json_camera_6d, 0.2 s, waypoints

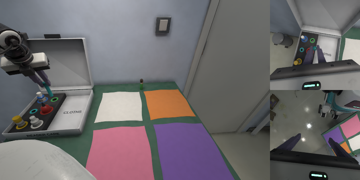R 385 42 -18, 0 81 59, -79 -36 50, 128. L -426 -31 564, -18 48 86, 91 -24 33, 17. Base. Head 38 36. Camera 496, 0 -81 -59
{"right": {"position": [0.385, 0.042, -0.018], "rotation": [-0.616, 0.463, -0.637, -0.788, -0.363, 0.498], "gripper": 0.128}, "left": {"position": [-0.426, -0.031, 0.564], "rotation": [-0.367, -0.844, 0.391, 0.912, -0.243, 0.331], "gripper": 0.017}, "base": [0.000, 0.000, 0.000], "head": [0.662, 0.628]}

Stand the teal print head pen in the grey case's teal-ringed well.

{"right": {"position": [0.385, 0.042, -0.018], "rotation": [-0.616, 0.464, -0.637, -0.788, -0.362, 0.498], "gripper": 0.128}, "left": {"position": [-0.467, -0.023, 0.552], "rotation": [-0.402, -0.834, 0.377, 0.893, -0.266, 0.363], "gripper": 0.014}, "base": [0.000, 0.000, 0.000], "head": [0.659, 0.627]}
